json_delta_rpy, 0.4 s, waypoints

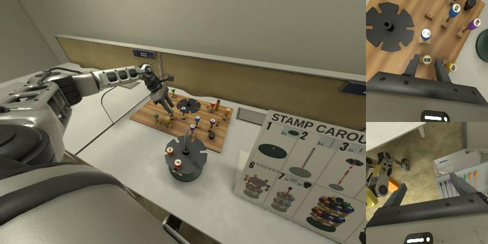R 57 -572 282, 0 0 -100, 0 -100 0, 110. L 506 361 80, 18 -44 -88, -92 -39 1, 40. Base. Head 31 45. Camera 110 43 477, 61 37 -70, 52 -85 0

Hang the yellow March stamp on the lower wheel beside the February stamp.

{"right": {"position": {"x": -0.1, "y": 0.0, "z": 0.0}}, "left": {"position": {"x": 0.6, "y": -3.1, "z": -5.0}, "rotation": {"roll": 0.3, "pitch": -0.4, "yaw": 0.0}, "grip": 0.00}, "head": {"pan": -0.1, "tilt": 0.0}}
